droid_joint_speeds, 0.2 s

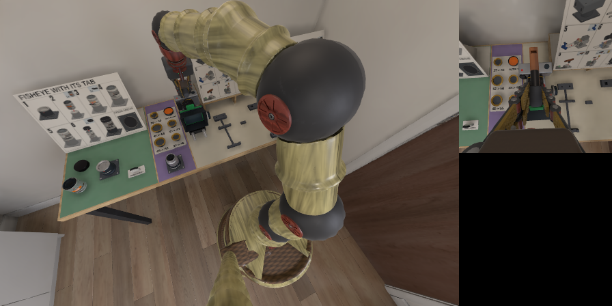R joints -18 0 21 85 -7 54 19, 633 166 262, 37 2 -93, 4 -100 0, 26. Torso joints 40. Base. Camera 31 170 714, 46 -16 -87, -33 -94 0

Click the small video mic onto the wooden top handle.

[0.00, 0.00, -0.07, -0.07, 0.01, 0.14, -0.02, 1.00, 0.000, 0.000, 0.000, 0.00]
